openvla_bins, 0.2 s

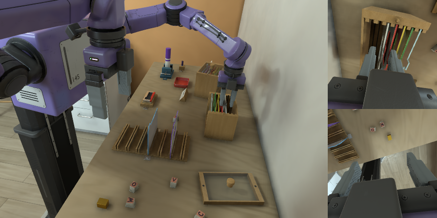R -109 -20 498, -3 84 53, -33 50 -80, 94. L 248 -27 918, -3 85 53, -98 -13 15, 28. Base. Camera 593, 4 -84 -53

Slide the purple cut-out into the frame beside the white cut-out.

128 128 128 128 128 128 255 128 118 121 128 128 128 75 128 128 128
